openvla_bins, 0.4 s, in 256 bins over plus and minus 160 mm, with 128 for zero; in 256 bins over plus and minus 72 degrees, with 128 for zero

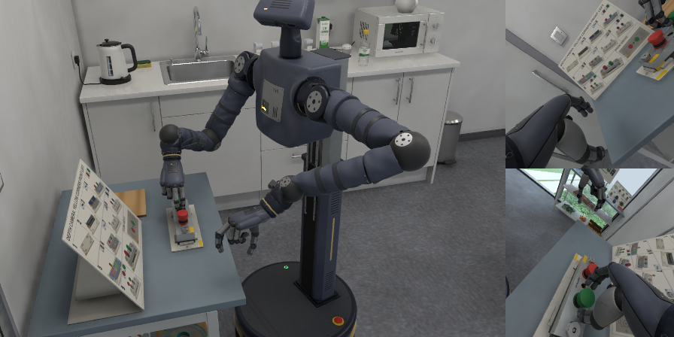R -241 108 1518, 2 88 47, 13 47 -87, 43, tips 15 17 124, 24 75 125, 6 75 125, -10 41 63, -22 40 57. L -46 216 1234, -23 95 23, 95 17 24, 66, tips 15 -6 125, 24 -87 125, 7 -87 125, -10 -40 66, -21 -39 59. Base. Camera 897, -2 -88 -48

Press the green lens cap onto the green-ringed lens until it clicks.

111 97 151 111 134 146 112 128 128 128 128 128 128 128 128 128 128 128 129 128 128 129 128 128 128 128 128 128 175 128 128 128 128 128 128 128 128 128 128 128 128 128 128 128 128 128 128
